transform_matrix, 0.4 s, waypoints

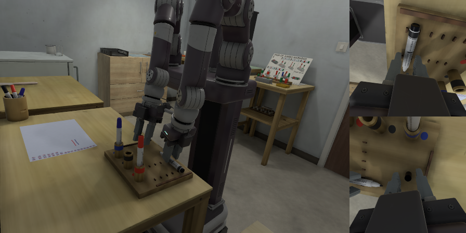R 384 88 796, 29 9 -95, 30 -95 0, 34. L 352 212 785, -2 -26 -96, 100 -8 0, 28. Base. Camera 786 668 1155, -65 -68 -35, -75 66 10
right matrix: 0.909 0.298 0.291 0.384 0.284 -0.955 0.088 0.088 0.304 0.003 -0.953 0.796; gripper: 0.034
left matrix: 0.076 0.997 -0.024 0.352 0.962 -0.080 -0.262 0.212 -0.263 -0.003 -0.965 0.785; gripper: 0.028
base: 0.000 0.000 0.000

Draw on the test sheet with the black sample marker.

right matrix: 0.908 0.298 0.294 0.383 0.284 -0.954 0.091 0.087 0.308 0.001 -0.951 0.785
left matrix: 0.077 0.997 -0.020 0.352 0.962 -0.079 -0.261 0.212 -0.261 0.001 -0.965 0.774
